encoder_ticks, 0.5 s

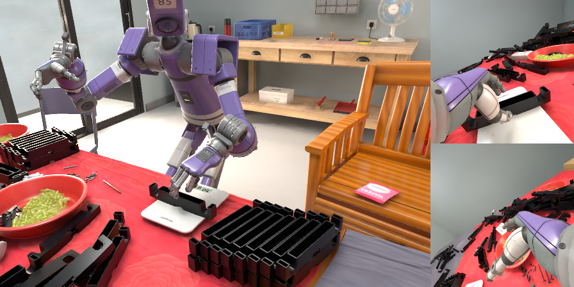R joints 76 39 -12 126 -123 74 -88, 552 -102 323, 24 89 -38, 95 -29 -9, 96, tips 15 -12 123, 21 106 124, 4 106 125, -13 107 122. L joints 44 26 26 106 53 -77 -8, 542 352 70, 26 -34 -91, -96 0 -27, 47, tips 15 -16 124, 23 -78 125, 6 -78 125, -10 -40 66. Torso joints 303. Camera 1169 872 557, -77 -50 -40, -53 85 -3
2909,2489,1908,3478,652,2895,1049,96,15,-12,123,21,106,124,4,106,125,-13,107,122,2548,2338,2349,3252,2656,1167,1953,47,15,-16,124,23,-78,125,6,-78,125,-10,-40,66,303

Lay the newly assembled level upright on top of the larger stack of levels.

2909,2489,1908,3478,652,2896,1049,96,15,-12,123,21,106,124,4,106,125,-13,107,122,2534,2320,2346,3230,2652,1196,1922,47,15,-16,124,24,-78,125,6,-78,125,-10,-40,66,303
